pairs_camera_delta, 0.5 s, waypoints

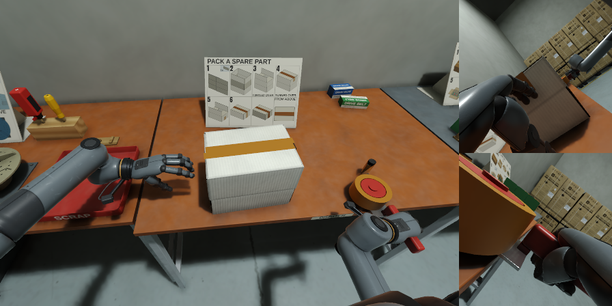R 518 238 653, 43 53 73, 87 -45 -19, 0, tips 29 73 88, 26 69 119, 6 32 74, -12 26 68. L -157 85 648, 67 45 60, -73 55 41, 88, tips 17 6 123, 28 -99 125, 6 -99 125, -17 -99 121. Base. Head -14 46. Camera 1442, 0 -70 -72

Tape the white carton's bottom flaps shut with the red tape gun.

R: position x=-1 y=+12 z=+11 rotation rx=+0.6 ry=-0.4 rz=+0.3 thumb thumb_x=+2 thumb_y=+15 thumb_z=-17 index index_x=-1 index_y=-15 index_z=-4 middle middle_x=+0 middle_y=+0 middle_z=-6 ring ring_x=+0 ring_y=+1 ring_z=-4 | L: position x=+0 y=+0 z=-1 thumb thumb_x=+0 thumb_y=+0 thumb_z=+0 index index_x=+0 index_y=+0 index_z=-1 middle middle_x=+0 middle_y=+1 middle_z=+0 ring ring_x=+0 ring_y=+1 ring_z=+0 | base forward=+0 left=+0 turn_left=+0.0
